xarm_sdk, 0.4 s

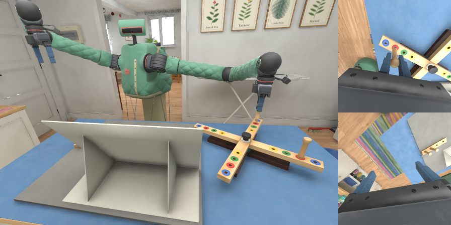R 737 3 396, 0 0 -100, 0 100 0, 110. L 336 969 146, 0 0 -100, 99 10 0, 20. Base. Camera 1135 937 449, -78 -46 -41, -49 87 -4
right.set_servo_cartesian([737.4, 3.1, 395.9, 179.9, 0.1, 180.0])
right.set_gripper_position(850)
left.set_servo_cartesian([336.5, 969.3, 146.4, -179.9, -0.1, 95.9])
left.set_gripper_position(158)
base.move(0.0, 0.0, 0.0)

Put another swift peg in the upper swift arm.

right.set_servo_cartesian([737.1, 3.1, 396.0, 179.9, 0.0, 180.0])
left.set_servo_cartesian([338.2, 969.1, 144.2, -179.8, -0.1, 96.0])
left.set_gripper_position(0)
